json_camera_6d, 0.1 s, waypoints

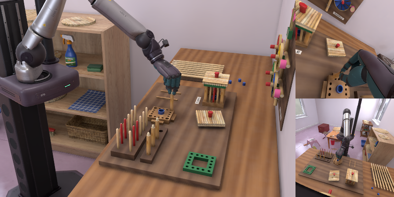R 99 -28 1294, 5 91 41, 79 22 -58, 0, tips 15 37 124, 16 55 126, 7 43 70, -10 40 62, -21 40 56. Base. Camera 684, 0 -89 -45
{"arm": {"position": [0.099, -0.028, 1.294], "rotation": [0.616, -0.356, 0.703, 0.786, 0.216, -0.579], "gripper": 0.000, "thumb": [0.015, 0.037, 0.124], "index": [0.016, 0.055, 0.126], "middle": [0.007, 0.043, 0.070], "ring": [-0.010, 0.040, 0.062], "little": [-0.021, 0.040, 0.056]}, "base": [0.000, 0.000, 0.000]}

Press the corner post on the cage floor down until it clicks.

{"arm": {"position": [0.097, -0.013, 1.302], "rotation": [0.616, -0.352, 0.705, 0.787, 0.231, -0.572], "gripper": 0.000, "thumb": [0.016, 0.048, 0.121], "index": [0.018, 0.043, 0.121], "middle": [0.007, 0.043, 0.066], "ring": [-0.010, 0.040, 0.059], "little": [-0.021, 0.040, 0.054]}, "base": [0.000, 0.000, 0.000]}
